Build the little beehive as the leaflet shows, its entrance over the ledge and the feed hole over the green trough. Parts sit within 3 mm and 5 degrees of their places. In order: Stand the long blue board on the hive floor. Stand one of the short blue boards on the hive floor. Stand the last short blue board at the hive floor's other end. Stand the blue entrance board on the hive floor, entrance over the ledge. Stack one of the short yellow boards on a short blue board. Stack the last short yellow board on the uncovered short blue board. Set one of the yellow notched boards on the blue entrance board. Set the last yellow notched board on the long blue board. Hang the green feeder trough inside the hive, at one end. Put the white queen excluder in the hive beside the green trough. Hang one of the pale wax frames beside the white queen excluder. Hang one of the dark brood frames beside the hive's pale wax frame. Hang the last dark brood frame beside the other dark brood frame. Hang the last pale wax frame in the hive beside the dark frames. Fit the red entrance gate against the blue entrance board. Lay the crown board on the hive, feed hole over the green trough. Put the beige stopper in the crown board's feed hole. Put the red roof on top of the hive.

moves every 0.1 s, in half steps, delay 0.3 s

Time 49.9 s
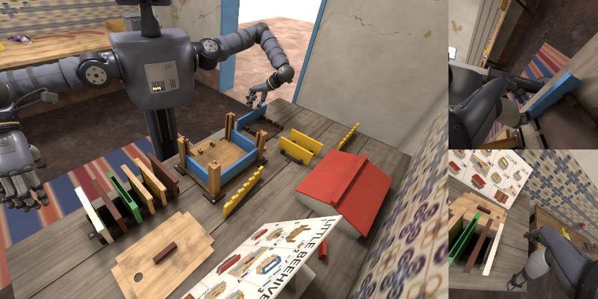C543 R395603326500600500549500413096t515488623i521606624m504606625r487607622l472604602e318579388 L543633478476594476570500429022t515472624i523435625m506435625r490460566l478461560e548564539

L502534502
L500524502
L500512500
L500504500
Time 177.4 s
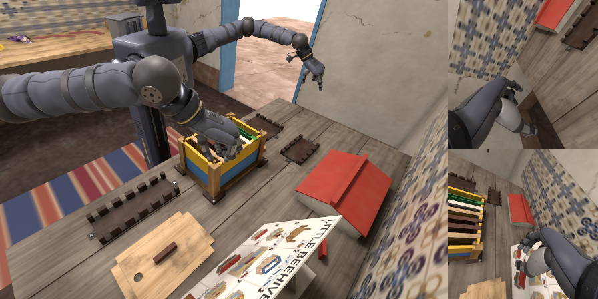C543 R501584333500600501599500517022t515529624i524565626m506566626r490540566l479539560e401552339 L619612502525595521434501575059t515503625i515403625m506457574r490460566l479461559e534562566

hold
hold
B500500499
B500500495
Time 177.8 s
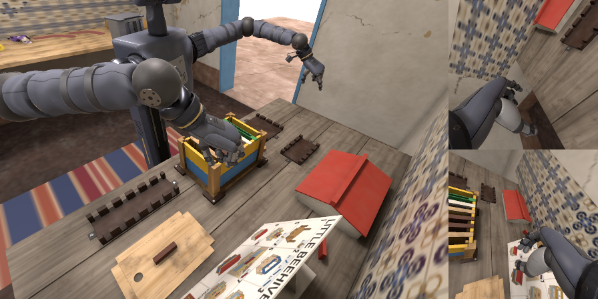C543 R501584332500600500599500514022t515529624i524565626m506566626r490540566l479539560e402552339 L619612502525595521434501575059t515503625i515403625m506457574r490460566l479461559e534562566

B500500489
B500500484
B500500479
R497500497 L500500497 B500500473
B500500468
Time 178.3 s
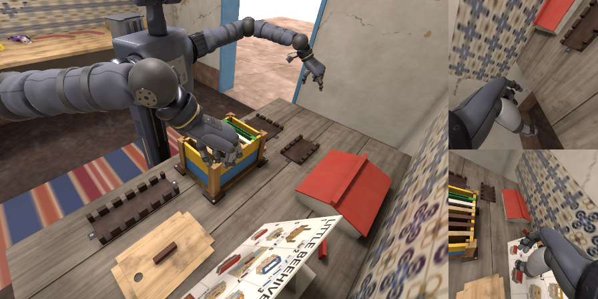C543 R498584330500600500599500512022t515529624i524565626m506566626r490540566l479539560e398552340 L619612498525595520436501577059t515503625i515403625m506457574r490460566l479461559e537562563

B500500464
B500500459
B500500454
R497500500 L498498499 B500500450
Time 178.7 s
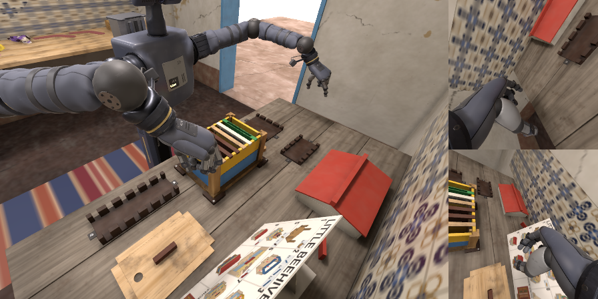C543 R485584324500600500600500504022t515529624i524565626m506566626r490540566l479539560e385552344 L621612481527595518443501582059t515503625i515403625m506457574r490460566l479461559e545562552

B500500446
B500500441
B500500438
B500500435
